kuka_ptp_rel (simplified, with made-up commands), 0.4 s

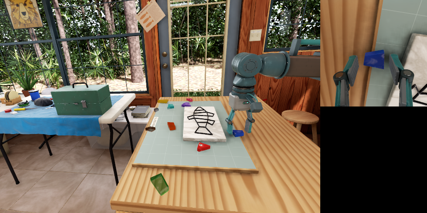R joints 7 95 65 95 0 -95 -96, 663 -70 34, 0 0 -100, 100 0 0, 53. Torso joints 603. Base. Camera 944 466 346, -1 -93 -36, -100 3 -6

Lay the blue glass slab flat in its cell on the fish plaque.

PTP_REL {A1 -0.03, A2 -0.08, A3 0.1, A4 0.1, A5 -0.02, A6 0.07, A7 0.00}
GRIP(29.7)
